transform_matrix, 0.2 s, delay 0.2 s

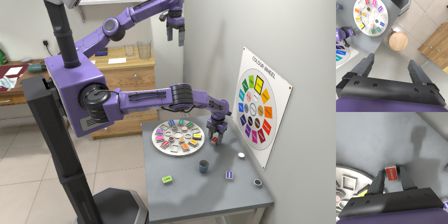R 600 -328 23, -1 0 -100, 30 -96 0, 44. L 587 22 468, 0 0 -100, 0 100 0, 94. Base. Camera -88 -954 864, 43 69 -59, 84 -55 -3
right matrix: 0.955 0.297 -0.006 0.600 0.297 -0.955 -0.001 -0.328 -0.006 0.000 -1.000 0.023; gripper: 0.044
left matrix: -1.000 0.000 0.000 0.587 0.000 1.000 0.000 0.022 0.000 0.000 -1.000 0.468; gripper: 0.094
base: 0.000 0.000 0.000

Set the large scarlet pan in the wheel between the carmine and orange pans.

right matrix: 0.955 0.297 0.001 0.601 0.297 -0.955 0.005 -0.328 0.003 -0.005 -1.000 0.021; gripper: 0.024
